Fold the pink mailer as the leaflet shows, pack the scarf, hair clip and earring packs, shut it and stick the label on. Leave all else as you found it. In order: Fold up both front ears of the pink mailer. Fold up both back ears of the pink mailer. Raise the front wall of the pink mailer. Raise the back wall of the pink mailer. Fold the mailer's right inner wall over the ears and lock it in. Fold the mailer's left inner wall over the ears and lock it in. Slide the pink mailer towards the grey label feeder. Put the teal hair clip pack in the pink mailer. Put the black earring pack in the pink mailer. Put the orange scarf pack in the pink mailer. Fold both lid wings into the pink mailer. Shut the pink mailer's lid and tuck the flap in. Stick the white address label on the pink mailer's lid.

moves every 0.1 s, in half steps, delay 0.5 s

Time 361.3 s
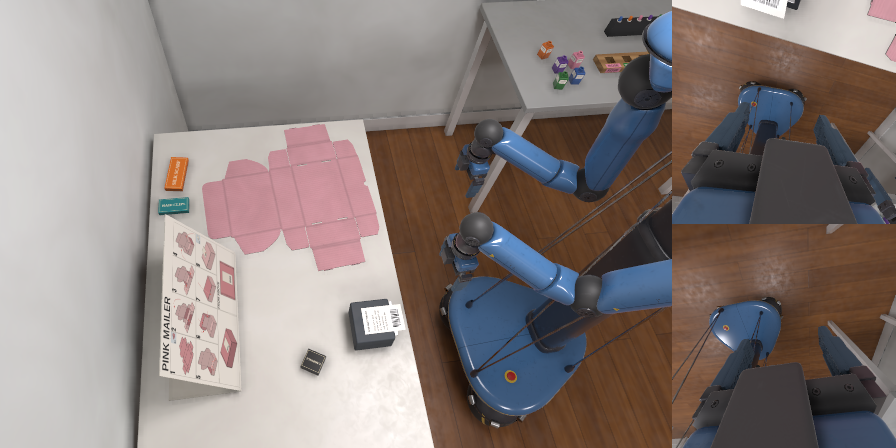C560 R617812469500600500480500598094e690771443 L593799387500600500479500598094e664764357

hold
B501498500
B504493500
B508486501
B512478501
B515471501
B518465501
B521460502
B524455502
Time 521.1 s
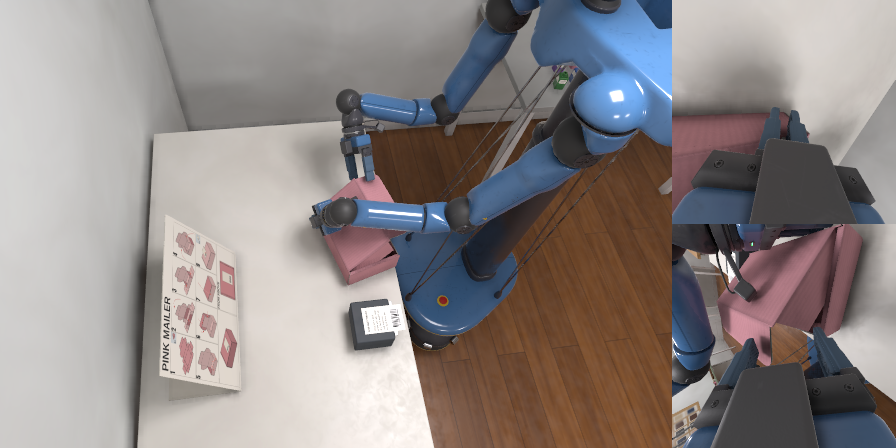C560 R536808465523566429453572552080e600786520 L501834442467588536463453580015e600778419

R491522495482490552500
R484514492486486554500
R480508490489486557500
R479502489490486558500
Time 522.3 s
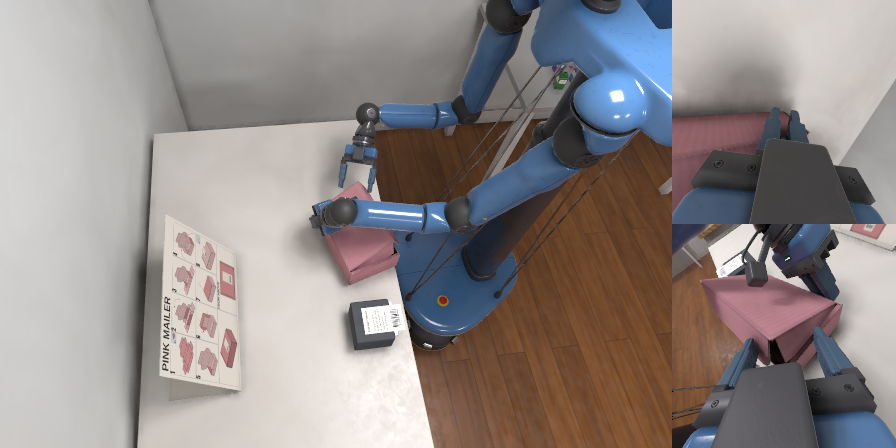C560 R530816462482551416403504524081e620788524 L501834442467587536463453580015e600778419

R507520504492502516500
R507522504
R505520503498500504500
R504510502
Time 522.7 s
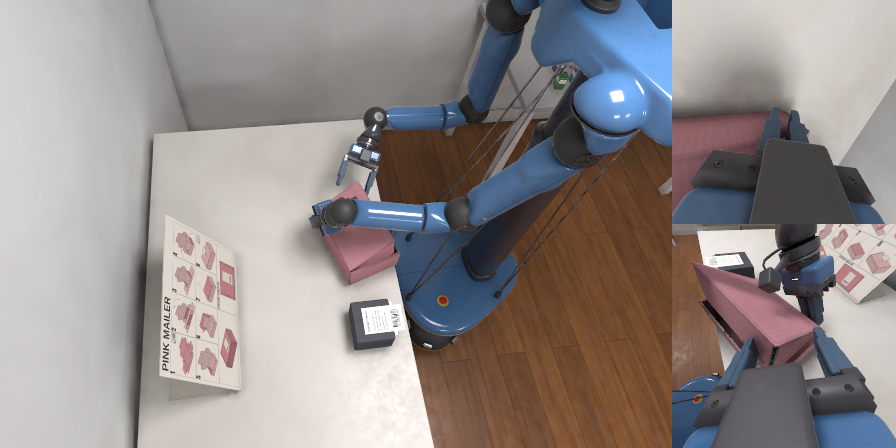C560 R529816461469542415406472520081e626788525 L501834442467587536463453580015e600778419

hold
R501500498
R499500497
R499500497504502502500
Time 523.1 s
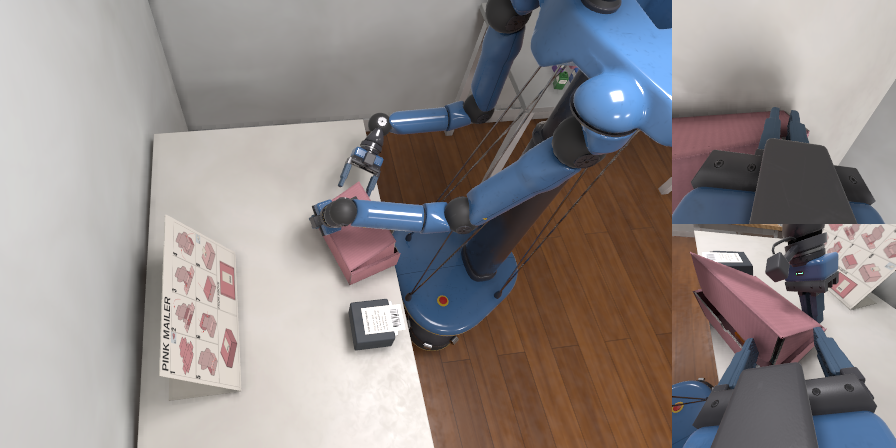C560 R530820462466537413409466522080e629788525 L501834442467587536463453580015e600778419

R501496498516504513500
R504492497528506524500
R503490495534506526500
R504490493536504523500
R501494489537496515500
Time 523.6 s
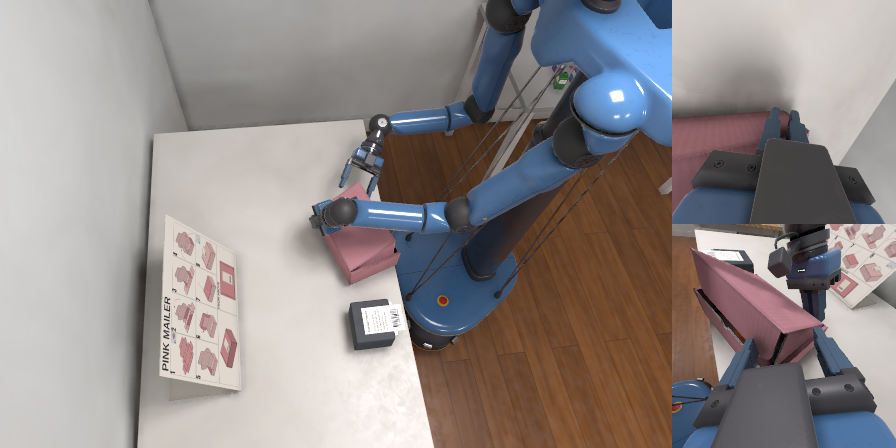C560 R531821462466537414409466522080e629788525 L501834442467587536463453580015e600778419

R497498487538490506500
R494502490530486491500
R494508490522480475500
R492512489517476466500
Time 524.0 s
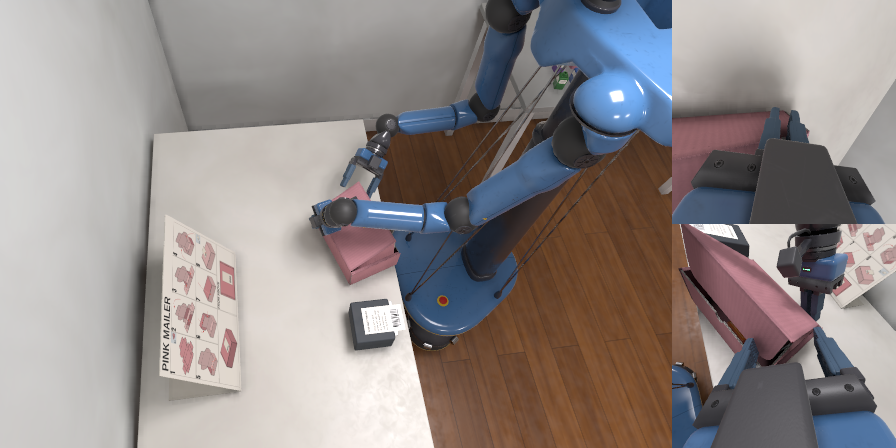C560 R531819461456548424416447515080e634787528 L501834442467587536463453580015e600778419

R495514488517474462500
R497512489517474462500
R498514490519474463500
R504518493519474463497
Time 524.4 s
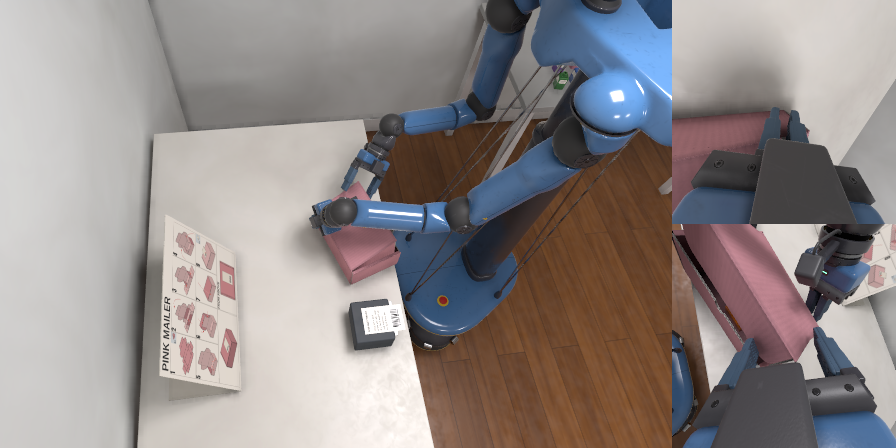C560 R531819459463566435415447494080e625788526 L501834442467587536463453580015e600778419

R509520496516478465507
R510518498511488474500
hold
hold
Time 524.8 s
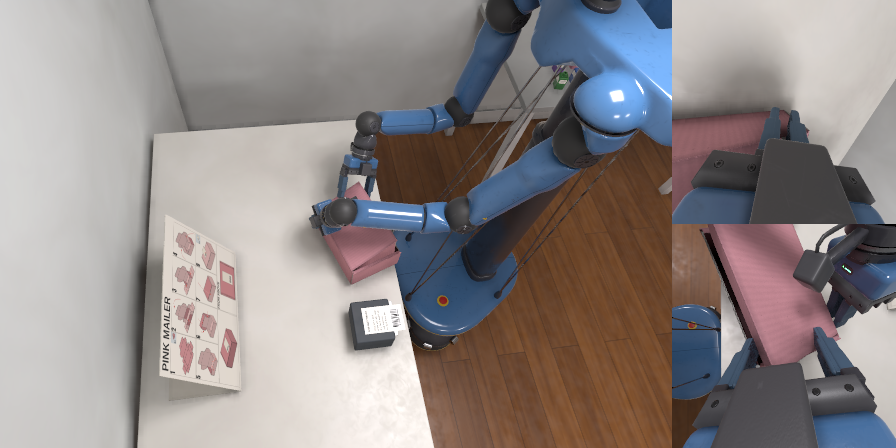C560 R530821456495581441408474471081e604787518 L501834442467587536463453580015e600778419

R506514496502496487500
hold
hold
R505510498502498492511
